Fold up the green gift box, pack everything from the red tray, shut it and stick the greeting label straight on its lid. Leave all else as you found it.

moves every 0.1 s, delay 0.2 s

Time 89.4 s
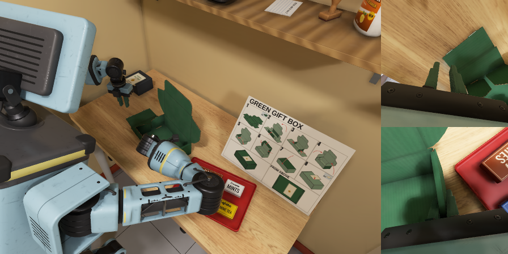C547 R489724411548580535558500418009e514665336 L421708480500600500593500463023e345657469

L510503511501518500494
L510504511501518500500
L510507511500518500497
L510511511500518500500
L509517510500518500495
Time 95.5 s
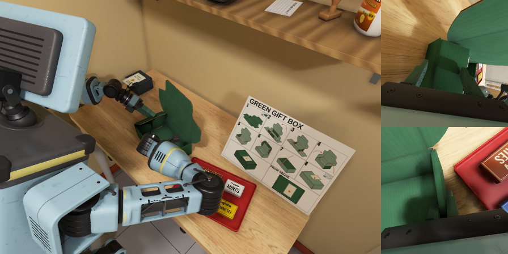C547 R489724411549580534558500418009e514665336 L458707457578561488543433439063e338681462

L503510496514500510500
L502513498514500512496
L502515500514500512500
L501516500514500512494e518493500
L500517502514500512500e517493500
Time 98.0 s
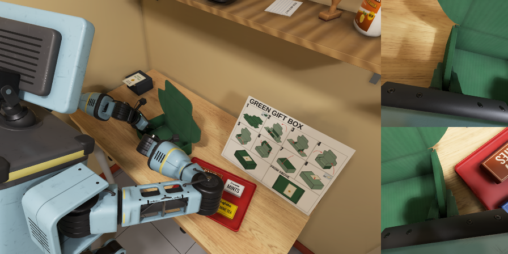C547 R489724412549580535558500418009e513665337 L458723458552578535557499418010e355678460

L499506505
L500504505
L500503505
hold
hold
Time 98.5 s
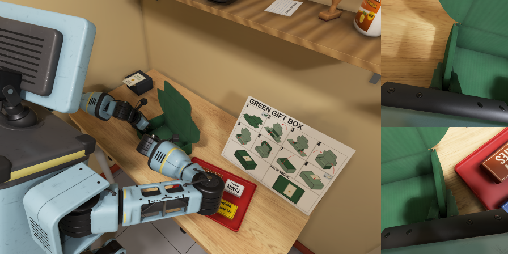C547 R489724411549580535558500418009e513665336 L457724458550580534557499418009e355678461

R502501499 L500500505
R504498500 L501498506
R511498507 L508497514
R518498515 L515498521
R522499518 L519500524
R521500517e501494503 L518500523e515492498
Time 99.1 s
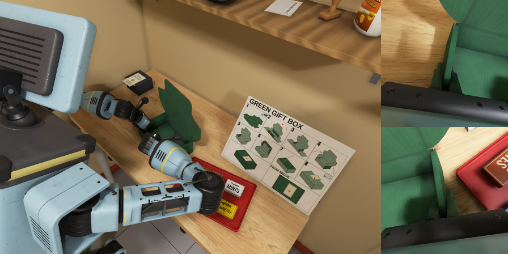C547 R493723415550579535558500418010e513665337 L461723461551579534557499418009e358677460

R514501510 L510501516
R506503503 L502503509
L499503505
hold
hold
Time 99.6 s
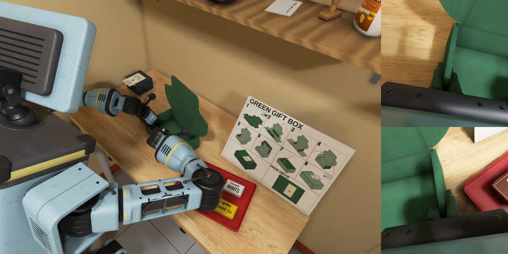C547 R499723420550579535558500418009e513663338 L467723466551579534557499418009e362675459

hold
R500500500500500500500 L500500500500500500500
hold
R501500501 L501500501
hold
hold
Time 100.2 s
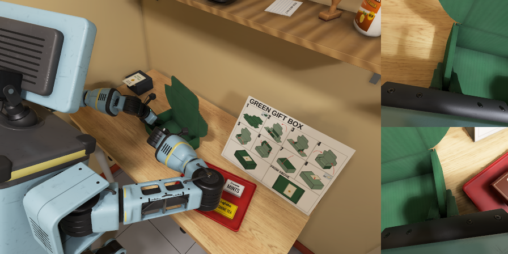C547 R499724420549580535558500418009e513663338 L467723466550580534557499418009e362675459

R500500500
R500500500500500500526 L500500500500500500526
hold
hold
hold
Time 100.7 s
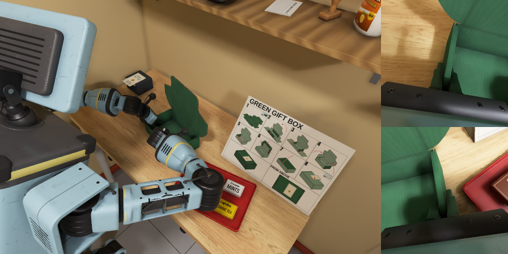C547 R499723420549580535558500418025e513663338 L467723466550580534557499418009e362675459

hold
hold
hold
hold
hold
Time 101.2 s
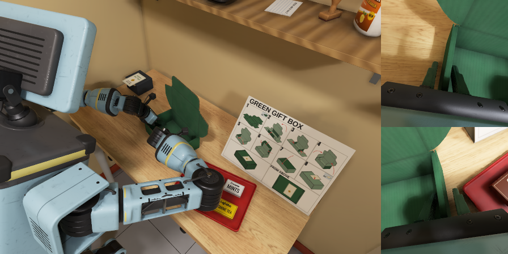C547 R499723420549580535558500418035e513663338 L467723466550579534557499418035e362675459

hold
R500497499498500502500 L499490502501499500500
R499490497494500508500 L499471503502499500500
R497483496491500513500 L499456504
R496480496490500515500 L498452504500501500500e498475509
R496479496489500515500 L493455510499504500511e491474511
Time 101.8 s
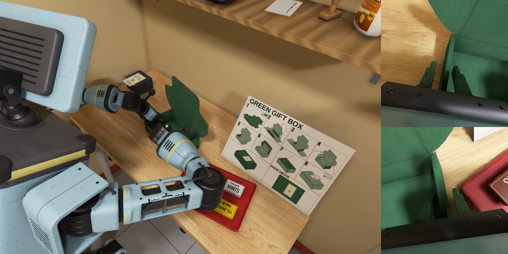C547 R498720419540587528558500418035e514660338 L466712468550579536558500418035e362671461

R495478497489500515500 L486464520499508501500
R495479497489500515500 L479472529499511502513
R496479495489501515500 L476477533499513501500
R497480491490505515503 L476479535499514501512
R500482486492509513500 L475480535499514502500
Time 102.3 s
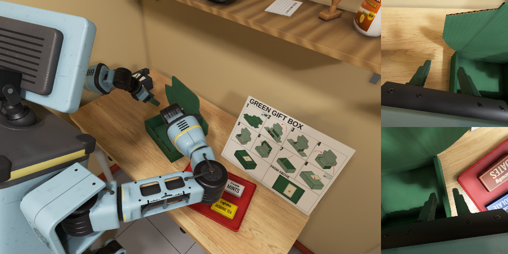C547 R496708417514599509557500418035e515653339 L458694479554580526544500410058e352660467

R505487481495513509505e505492487 L481484527500511501500
R508493478497516505500 L491492513500506500500
R510498477499518502504
R512500478500519500500
R513500479500519500504
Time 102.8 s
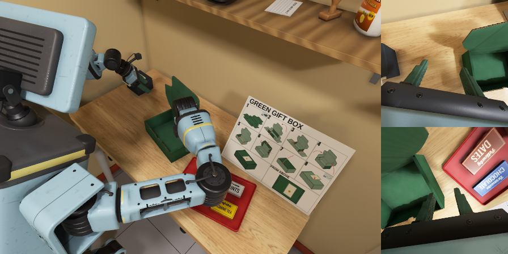C547 R498702407500600500535500406045e517651332 L451687490557581517529500404070e344657469

R513500481499518500500
R515501482499518500503
R516501483500518500500
R517500485500518500504
R518500487500518500500
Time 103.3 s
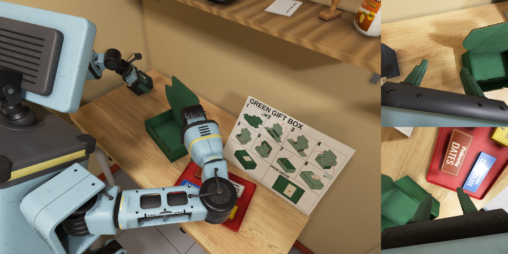C547 R506702397500600500501500400052e519651321 L451687490556581517529500404070e344657469

R520500488500519500504
R521500490500519500500
R522500492500518500503e500497490
R523500494500518500500e500497493
R519500496500514500500e500498496
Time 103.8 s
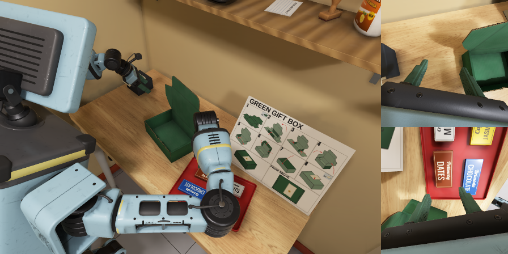C547 R517702390500600500466500406063e519650314 L451687490556581517529500404070e344657469

R510501498500507500500e500500498
Re500500499
hold
hold
hold
hold
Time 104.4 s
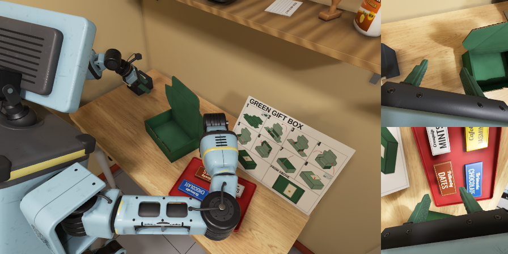C547 R522702389500600500454500411063e519650312 L451687490556581517529500404070e344657469

R499499499
hold
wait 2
R497520499500500500507
R495540497500500500509
R496549497
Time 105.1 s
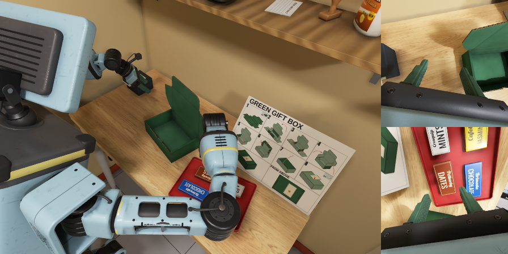C547 R521702389500600500454500411063e519651312 L451687490556581517529500404070e344657469

R498545499e499512501
R499534500 Le499497501
R500521500
R500511500
hold
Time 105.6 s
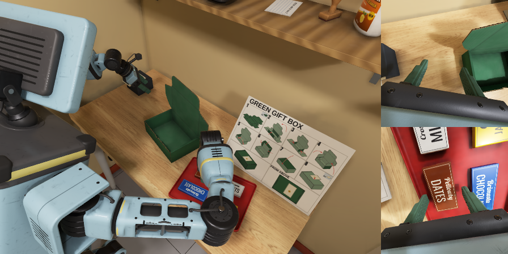C547 R520724388500600500454500411072e518657312 L451687490556581517529500404070e344656469

hold
R499500500500500500464
hold
hold
hold
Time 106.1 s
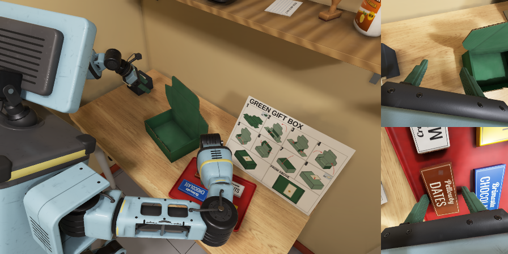C547 R520726388500600500454500411058e518658312 L451687490556581517529500404070e344656469

R500498500
R500487500
R500478500
R500483499
R500493500
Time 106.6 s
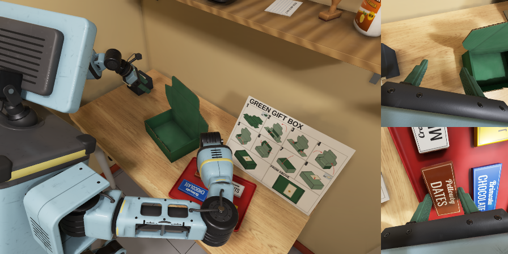C547 R520722388500600500454500411055e518656312 L451687490556581517529500404070e344656469

hold
hold
R500479500
R498458501500499500500
R489456507500494500500
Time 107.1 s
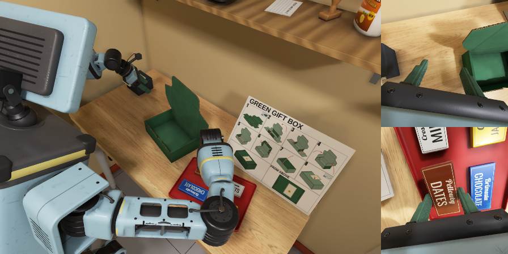C547 R520717388500600500454500411055e519655311 L451687490556581517529500404070e344656469

R477467514500489500500
R468482520500485500500
R464494524500483500500e499496528
R465499527499482500500
R468499530500483500500
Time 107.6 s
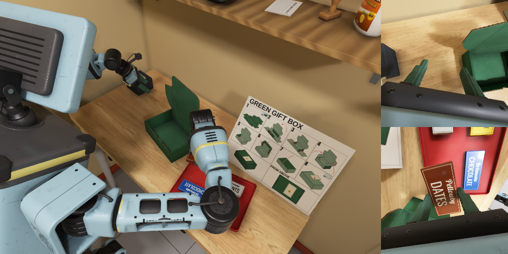C547 R507702396500600500474500403055e519651320 L451687490556581517529500404070e344656469

R470500533500483500500
R471500535500482500500
R474500537501482500500
R476500538501483500500
R476499539500483500500e483497540
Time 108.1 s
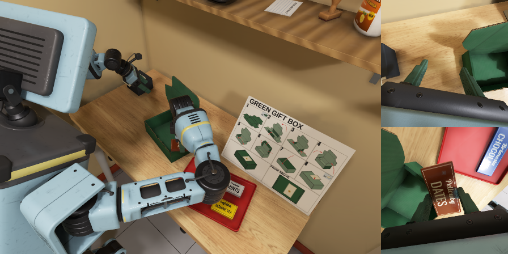C547 R491702415500600500508500400055e514652341 L451687490556581517529500404070e344656469

R477499539500482500500e480496541
R477500540501482500500e478497539
R477501540501482500500
R477501540501482499500
R479505538501484499500
